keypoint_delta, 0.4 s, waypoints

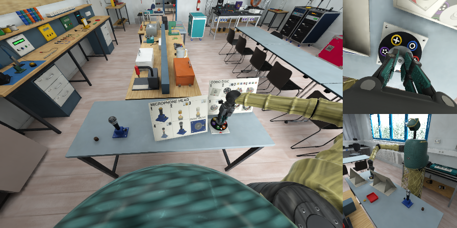R 385 707 538, 0 100 0, 100 0 8, 17. Base. Head -10 50. Camera 1656, 0 77 64, 100 0 0

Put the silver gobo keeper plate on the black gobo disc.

R501513500515501501483501498 B500500500
